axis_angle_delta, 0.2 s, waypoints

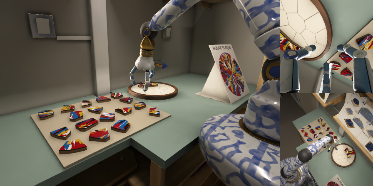R 577 -4 76, 21 -9 -97, -2 100 -9, 65, tips 0 -40 146, 35 20 146, -34 20 146. Base. Camera 28 541 294, 68 -66 -32, -69 -72 1

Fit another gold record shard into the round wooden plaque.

position: -3.9 4.4 -0.2; rotation: 0.26 0.25 -0.93 19.4; gripper: 6.4; thumb: 0.0 0.0 0.0; index: -0.1 0.0 0.0; middle: 0.0 0.0 0.0
base: 0.0 0.0 0.0
